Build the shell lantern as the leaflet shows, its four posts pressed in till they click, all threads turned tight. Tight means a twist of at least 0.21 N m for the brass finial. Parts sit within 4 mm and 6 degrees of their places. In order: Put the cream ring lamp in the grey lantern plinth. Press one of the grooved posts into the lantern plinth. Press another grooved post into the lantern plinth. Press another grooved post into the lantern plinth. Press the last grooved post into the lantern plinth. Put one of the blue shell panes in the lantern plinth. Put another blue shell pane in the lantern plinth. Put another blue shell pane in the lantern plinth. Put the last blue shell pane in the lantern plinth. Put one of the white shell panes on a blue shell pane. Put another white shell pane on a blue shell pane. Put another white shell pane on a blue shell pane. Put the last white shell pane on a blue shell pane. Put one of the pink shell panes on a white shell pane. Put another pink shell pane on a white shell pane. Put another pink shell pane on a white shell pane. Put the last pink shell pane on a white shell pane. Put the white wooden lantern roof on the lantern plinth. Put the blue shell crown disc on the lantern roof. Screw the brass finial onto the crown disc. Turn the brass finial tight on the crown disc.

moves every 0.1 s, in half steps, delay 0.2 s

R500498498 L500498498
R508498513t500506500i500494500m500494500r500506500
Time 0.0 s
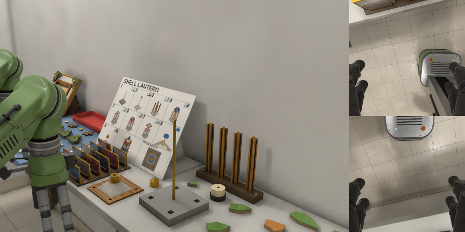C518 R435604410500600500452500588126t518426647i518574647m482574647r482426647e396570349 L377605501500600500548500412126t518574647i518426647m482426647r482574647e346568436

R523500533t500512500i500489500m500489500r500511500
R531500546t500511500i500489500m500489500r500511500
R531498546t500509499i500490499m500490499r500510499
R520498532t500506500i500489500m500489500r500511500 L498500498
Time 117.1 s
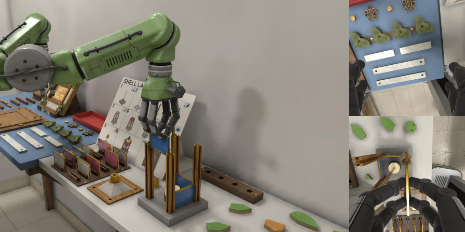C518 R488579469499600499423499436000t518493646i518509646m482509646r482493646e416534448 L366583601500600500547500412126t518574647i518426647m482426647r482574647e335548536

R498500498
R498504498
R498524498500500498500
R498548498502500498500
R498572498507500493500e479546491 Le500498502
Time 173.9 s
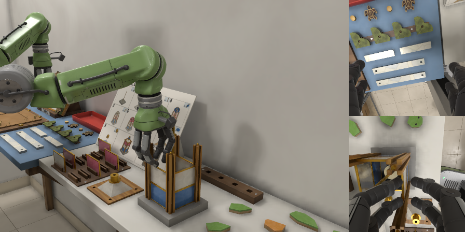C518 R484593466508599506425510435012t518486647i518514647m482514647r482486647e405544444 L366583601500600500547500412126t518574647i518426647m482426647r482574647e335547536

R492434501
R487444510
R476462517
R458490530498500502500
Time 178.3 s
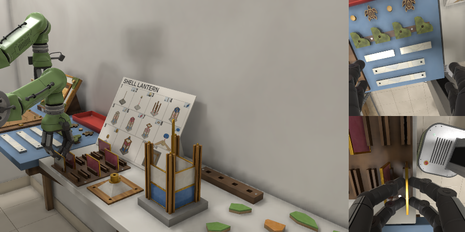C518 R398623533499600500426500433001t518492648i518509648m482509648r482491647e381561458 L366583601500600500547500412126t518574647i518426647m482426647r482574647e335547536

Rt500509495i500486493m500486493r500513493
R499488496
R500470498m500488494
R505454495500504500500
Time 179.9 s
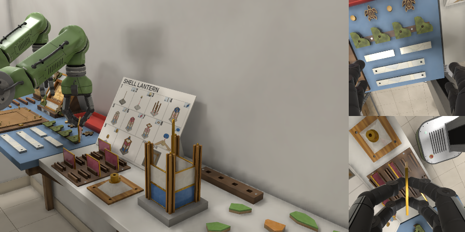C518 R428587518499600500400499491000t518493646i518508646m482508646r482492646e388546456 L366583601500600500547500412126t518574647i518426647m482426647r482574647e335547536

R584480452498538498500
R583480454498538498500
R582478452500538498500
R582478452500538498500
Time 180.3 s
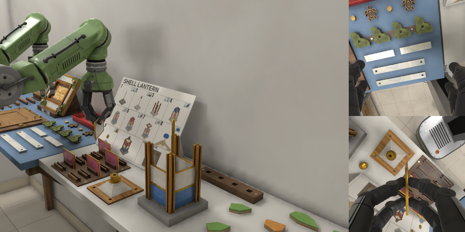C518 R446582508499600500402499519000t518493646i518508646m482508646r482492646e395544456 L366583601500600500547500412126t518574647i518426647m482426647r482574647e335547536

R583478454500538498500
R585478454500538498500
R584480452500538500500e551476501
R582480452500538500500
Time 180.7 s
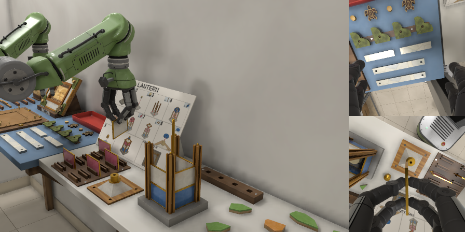C518 R464578499500600501411499546000t518493646i518508646m482508646r482492646e404540457 L366583601500600500547500412126t518574647i518426647m482426647r482574647e335547536

R583478454500538498500
R575480458500534498500
R564482463500528498500
R547488471500522498500
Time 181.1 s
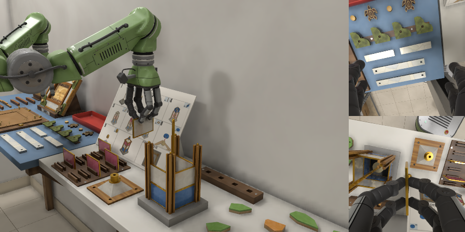C518 R482574490499600501426499568000t518493646i518508646m482508646r482492646e416535457 L366583601500600500547500412126t518574647i518426647m482426647r482574647e335547536

R530496482500516498500
R515504490500508498500
R505512495
R500514498
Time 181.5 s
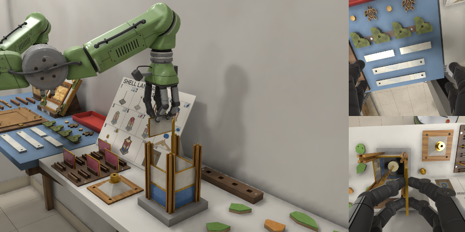C518 R489573486499600501435499576000t518493646i518508646m482508646r482492646e422535456 L366583601500600500547500412126t518574647i518426647m482426647r482574647e335547536

R498506498500500498500
hold
R498498498
hold
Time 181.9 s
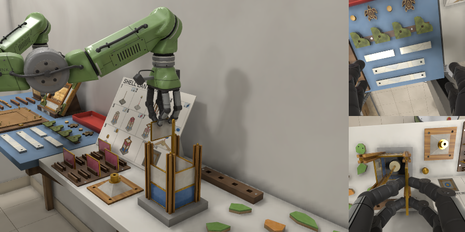C518 R490575485500600500435500576000t518493646i518508646m482508646r482492646e422536456 L366583601500600500547500412126t518574647i518426647m482426647r482574647e335547536

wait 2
R496498501
Re498478500
Re498476500
Re500480500
Re500482500
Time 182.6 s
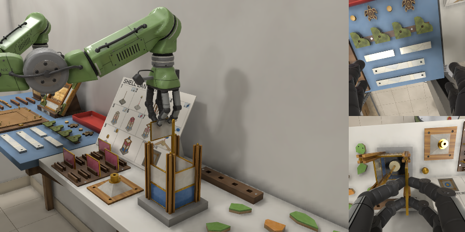C518 R489575486500600500435500576000t518493646i518508646m482508646r482492646e421536456 L366583601500600500547500412126t518574647i518426647m482426647r482574647e335547536

Re500482500
Re500482500
hold
R498500498
R497502496500500502500
R497506496e504496499
R500510498e502496500
R498512498e500502500
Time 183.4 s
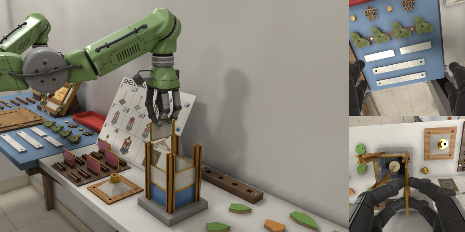C518 R489576486499600500435499576000t518493646i518508646m482508646r482492646e422535456 L366583601500600500547500412126t518574647i518426647m482426647r482574647e335547536

R498512498e500508500
R498508498e502506502
Re502502502
hold
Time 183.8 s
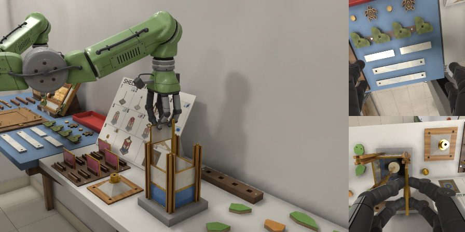C518 R489579486499600500435499576000t518493646i518508646m482508646r482492646e421536456 L366583601500600500547500412126t518574647i518426647m482426647r482574647e335547536

hold
R498528498498500498500
R498560498495500497500
R496584501491500493500
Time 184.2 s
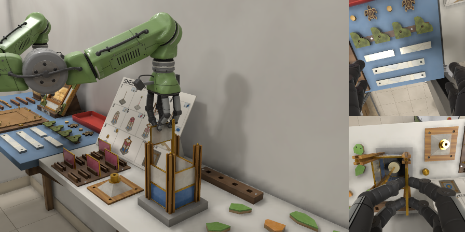C518 R489581486500600500435500576000t518493646i518508646m482508646r482492646e421538456 L366583601500600500547500412126t518574647i518426647m482426647r482574647e335547536

R496588501488500489500
R496580501491500491500
R498562500i500487494m500489496
R498542498499500496500
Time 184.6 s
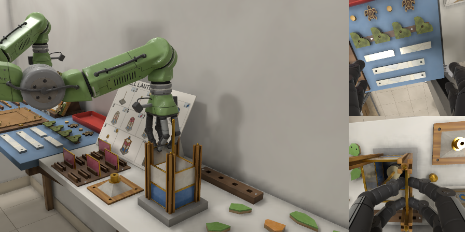C518 R489599486504600493435508576000t518492646i518508646m482508646r482492646e418548457 L366583601500600500547500412126t518574647i518426647m482426647r482574647e335547536

R498526498
R498512498
hold
hold
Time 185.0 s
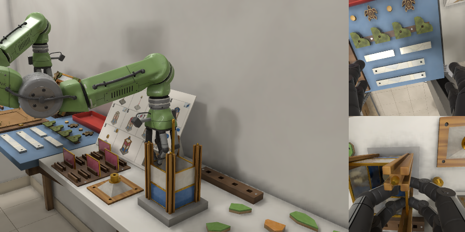C518 R489605486506600493436510576000t518492646i518508646m482508646r482492646e416551457 L366583601500600500547500412126t518574647i518426647m482426647r482574647e335547536

hold
Rt500505498i500493497m500494498r500506498
Rt499500500i500499500m500499500r500501500
Rt500499500i500501500m500501500r500499500
Rt500498500i500502500m500502500r500499500
Rt500498500i500502500m500502500r500498500
R500500498t500497500i500503500m500503500r500497500
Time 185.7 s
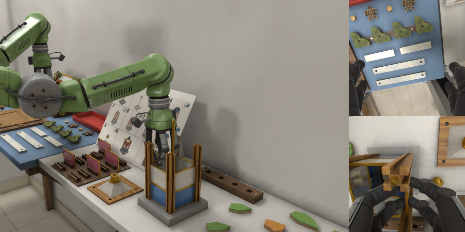C518 R489605486506600492436510576003t518491647i518509647m482509647r482491647e416552457 L366583601500600500547500412126t518574647i518426647m482426647r482574647e335547536

Rt500497500i500504500m500504500r500496500
Rt500497500i500503500
hold
Ri500501500
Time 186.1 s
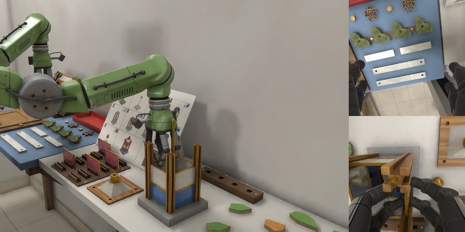C518 R489606486506600492436510576010t518487647i518513646m482513647r482487647e416552457 L366583601500600500547500412126t518574647i518426647m482426647r482574647e335547536

R498486498
R496468501
R493452505
R487446512
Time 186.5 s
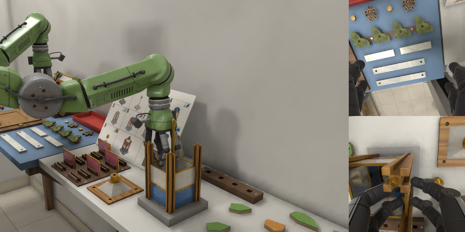C518 R489602486506600492436510576012t518486647i518514646m482514647r482486647e416551457 L366583601500600500547500412126t518574647i518426647m482426647r482574647e335547536

R484450514
R484460514500502500500
R484476516500508502500
R482490519500514502500
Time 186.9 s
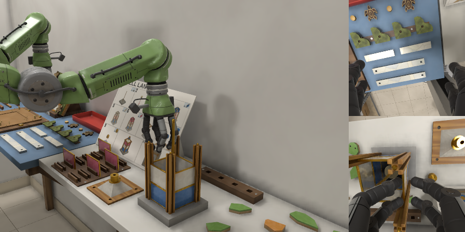C518 R487593489507600493436510576012t518486647i518514646m482514647r482486647e416547458 L366583601500600500547500412126t518574647i518426647m482426647r482574647e335547536

R477504525502520500500
R468514531502528500500
R463520537502536500500
R461522540502538500500
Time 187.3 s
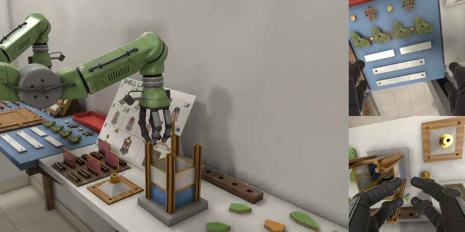C518 R482593494505600493448509585012t518486647i518514646m482514647r482486647e414548460 L366583601500600500547500412126t518574647i518426647m482426647r482574647e335547536

R459522542504538499500
R459522542504538499500e485514512
R461522540504538499500e485510512
R461522540504538499500
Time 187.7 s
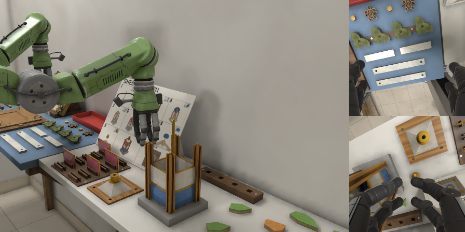C518 R475597502504600493470508595012t518486647i518514646m482514647r482486647e411552463 L366583601500600500547500412126t518574647i518426647m482426647r482574647e335547536

R461522540504538499500
R461520542504540499500
R461522540504540501500
R461522540504538501500
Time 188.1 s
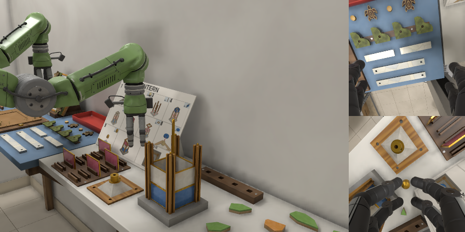C518 R466602511503600494498506600012t518486647i518514646m482514647r482486647e408555465 L366583601500600500547500412126t518574647i518426647m482426647r482574647e335547536

R461520540504538499500
R461522540504538499500
R461522540504538499500
R461520540504540499500
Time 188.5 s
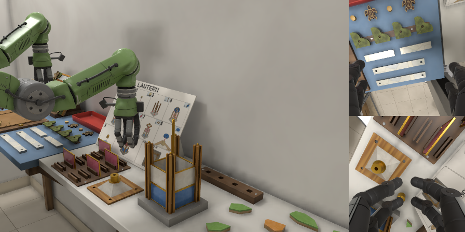C518 R457608521501600496529504596012t518486647i518514647m482514647r482486647e405558468 L366583601500600500547500412126t518574647i518426647m482426647r482574647e335547536

R459522540504540499500
R461522540504538499500
R463522539504536499500
R465520537504536499500
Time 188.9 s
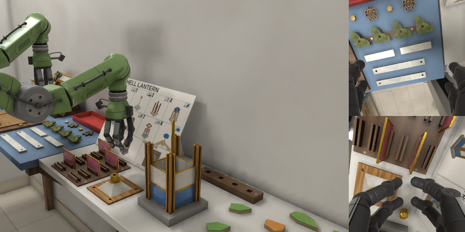C518 R450612529500600498552502585012t518486647i518514647m482514647r482486647e402561471 L366583601500600500547500412126t518574647i518426647m482426647r482574647e335547536

R470522530504530499500
R477524521502522500500
R485530510502514500500
R494534503
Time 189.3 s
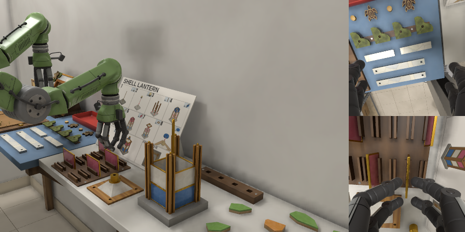C518 R443617537501600499571500571012t518486647i518514647m482514647r482486647e400562474 L366583602500600500547500412126t518574647i518426647m482426647r482574647e335547536

R498528498
R499512496
hold
hold
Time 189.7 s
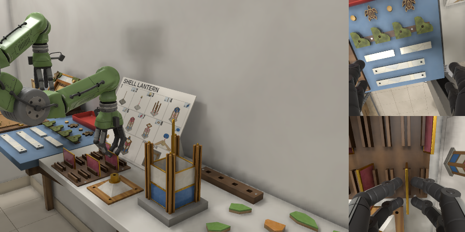C518 R442623538500600500574500568012t518486647i518514647m482514647r482486647e400563474 L366583601500600500547500412126t518574647i518426647m482426647r482574647e335547536

hold
hold
R501500496
hold
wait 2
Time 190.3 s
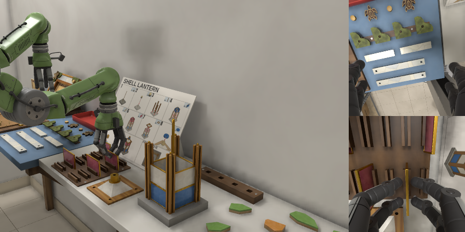C518 R442623538501600500574500568012t518486647i518514647m482514647r482486647e400563473 L366583602500600500547500412126t518574647i518426647m482426647r482574647e335547536

Rt500506500i500495500m500495500r500505500
hold
Rt500506500i500495500m500494500r500505500
Rt500506500i500495500m500494500r500506500
R500490498t500501500i500499500m500494500r500506500
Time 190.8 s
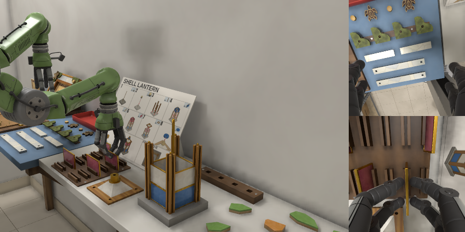C518 R442623538501600500574500568004t518491647i518510647m482510647r482490647e400563473 L366583602500600500547500412126t518574647i518426647m482426647r482574647e335547536

R499474496t500504497i500494497m500494497r500505497
R505460493500496500500t500507496i500489495m500489494r500510495
R514456486500492500500t500510495i500486493m500486492r500513492
R529450476500484500500i500487494
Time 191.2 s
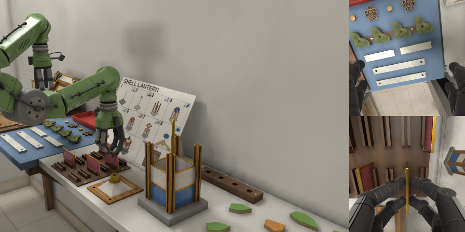C518 R442620538501600500573500568001t518492647i518509647m482508647r482492647e400562473 L366583602500600500547500412126t518574647i518426647m482426647r482574647e335547536

R547444463500472500500r500513494
R560436453500464500500m500488494
R566432449500462500500
R566430449498462500500
